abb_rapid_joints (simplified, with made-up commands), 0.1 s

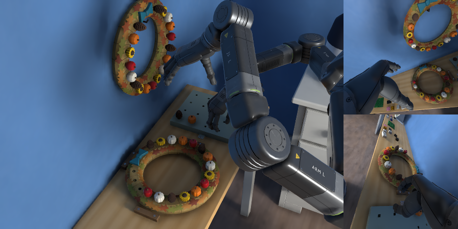R joints 70 74 -63 120 88 -56 -8, 441 -249 107, 1 0 -100, 64 77 1, 41, tips 15 19 124, 24 75 125, 6 75 125, -10 40 66, -22 39 60. L joints 137 9 -79 71 88 -101 62, 500 -13 481, 0 0 -100, -100 0 0, 96, tips 15 12 123, 21 -106 124, 4 -106 125, -13 -107 122, -28 -104 102. Torso joints 196. Base. Camera 315 853 1139, 21 -72 -66, -97 -23 -5
T_ROB_R: MoveAbsJ [70.2,73.8,-63.0,119.6,87.8,-56.4,-7.8], v10, fine, tool0;
T_ROB_R: g_MoveTo 41.4;
T_ROB_R: Set_thumb [15.0,18.5,123.8];
T_ROB_R: Set_index [23.5,74.7,124.8];
T_ROB_R: Set_middle [6.3,75.3,125.1];
T_ROB_R: Set_ring [-9.7,40.2,66.0];
T_ROB_R: Set_little [-21.6,39.0,59.5];
T_ROB_L: MoveAbsJ [136.9,9.2,-78.8,71.1,87.9,-101.4,61.9], v10, fine, tool0;
T_ROB_L: g_MoveTo 96.0;
T_ROB_L: Set_thumb [15.1,12.0,123.1];
T_ROB_L: Set_index [21.1,-105.7,124.2];
T_ROB_L: Set_middle [4.0,-106.2,125.3];
T_ROB_L: Set_ring [-12.5,-106.9,121.6];
T_ROB_L: Set_little [-28.1,-104.4,102.2];
Set_torso [196.3];
Set_base [0.0,0.0,0.0];

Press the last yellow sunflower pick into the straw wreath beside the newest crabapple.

T_ROB_R: MoveAbsJ [66.5,84.2,-62.0,121.2,96.0,-52.6,-17.7], v500, fine, tool0;
T_ROB_R: g_MoveTo 41.5;
T_ROB_R: Set_thumb [15.1,18.3,123.8];
T_ROB_R: Set_index [23.5,74.1,124.8];
T_ROB_R: Set_middle [6.2,74.7,125.1];
T_ROB_R: Set_ring [-9.8,40.3,66.0];
T_ROB_R: Set_little [-21.0,39.0,58.8];
Set_base [0.0,-0.1,0.0];
